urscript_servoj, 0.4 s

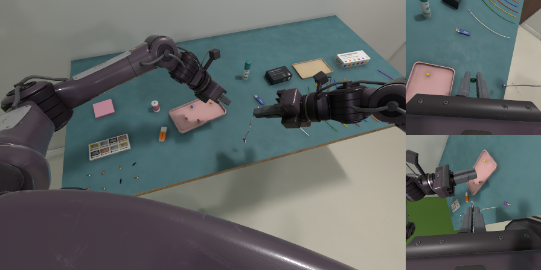R joints 62 50 -69 106 -49 9 -46, 497 -21 1019, 13 77 -63, 16 -64 -75, 3. L joints 53 43 -59 89 -56 -8 -96, 584 91 937, 31 -56 -77, -62 -73 29, 11. Torso joints 780. Camera 121 21 1475, 49 16 -86, 31 -95 0
servoj([1.0828, 0.8793, -1.1999, 1.8522, -0.8629, 0.1555, -0.8067]) # right
rq_move(248) # right
servoj([0.9242, 0.7491, -1.0302, 1.5497, -0.9838, -0.1311, -1.6829]) # left
rq_move(228) # left
set_torso([0.780])

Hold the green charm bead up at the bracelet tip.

rq_move(254) # right
servoj([0.8401, 0.7555, -0.9281, 1.6881, -0.9153, -0.1615, -1.3961]) # left
rq_move(235) # left
